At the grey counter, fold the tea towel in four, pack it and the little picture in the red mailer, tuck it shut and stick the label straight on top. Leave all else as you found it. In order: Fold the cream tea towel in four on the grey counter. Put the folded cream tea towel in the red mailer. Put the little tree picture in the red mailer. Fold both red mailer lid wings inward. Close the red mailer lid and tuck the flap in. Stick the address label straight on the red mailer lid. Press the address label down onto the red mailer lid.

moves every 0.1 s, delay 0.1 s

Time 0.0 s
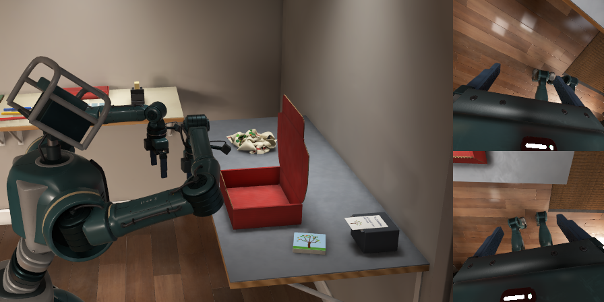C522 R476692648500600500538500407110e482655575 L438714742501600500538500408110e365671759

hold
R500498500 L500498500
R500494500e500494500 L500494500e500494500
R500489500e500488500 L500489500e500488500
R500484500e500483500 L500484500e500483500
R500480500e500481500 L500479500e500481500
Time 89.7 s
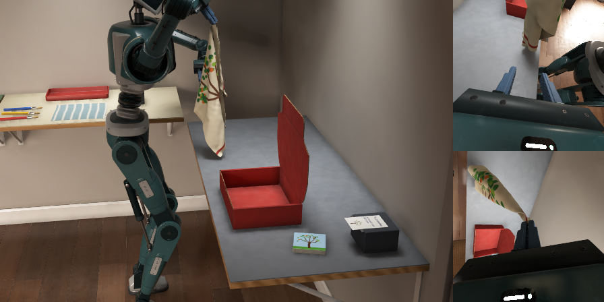C522 R487603847555582517558448562003e459573764 L478683910510558419401500487050e410636995

hold
hold
hold
hold
hold
hold
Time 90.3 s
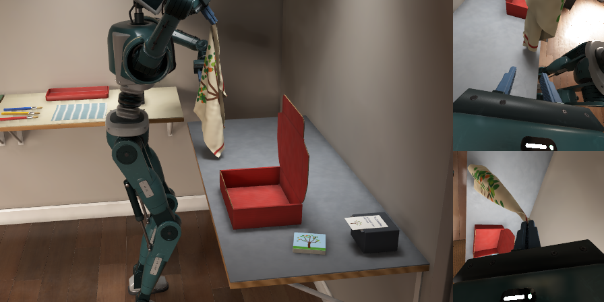C522 R487603847555582517558448562003e459573764 L478683910510558419401500487050e410636995

hold
hold
hold
hold
hold
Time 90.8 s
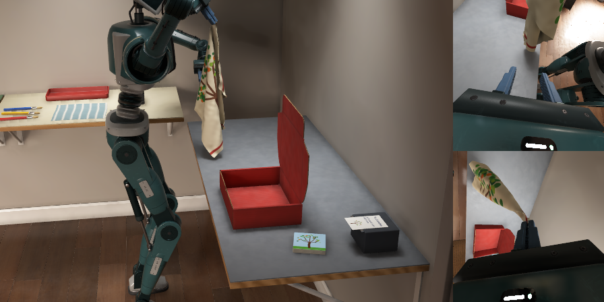C522 R487603847555582517558448562003e459573764 L478683910510558419401500487050e410636995

hold
hold
hold
hold
hold
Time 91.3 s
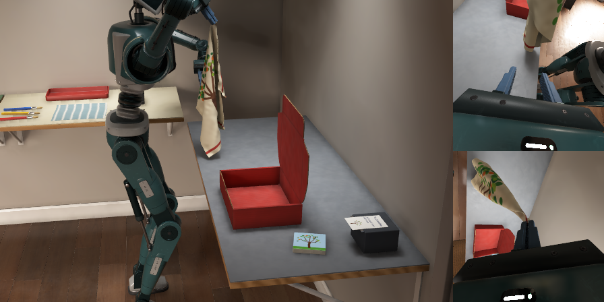C522 R487603847555582517558448562003e459573764 L478683910510558419401500487050e410636995

hold
hold
hold
hold
hold
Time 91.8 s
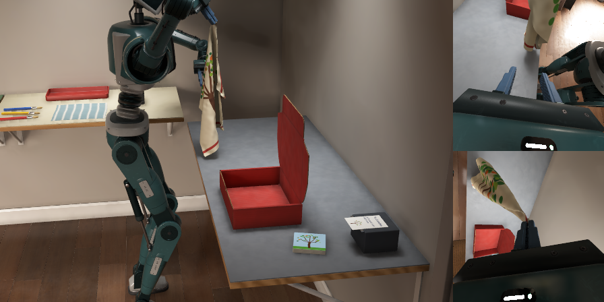C522 R487603847555582517558448562003e459573764 L478683910510558419401500487050e410636995

hold
hold
hold
hold
hold
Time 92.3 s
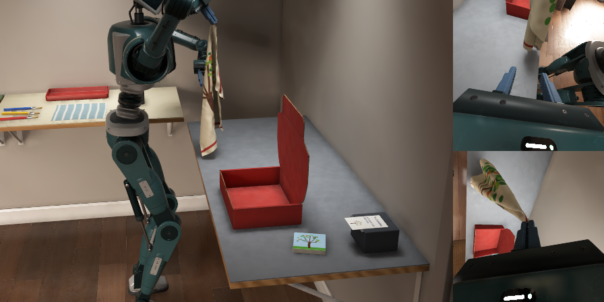C522 R487603847555582517558448562003e459573764 L478683910510558419401500487050e410636995

hold
hold
hold
hold
R501502498
R507512487499500501500
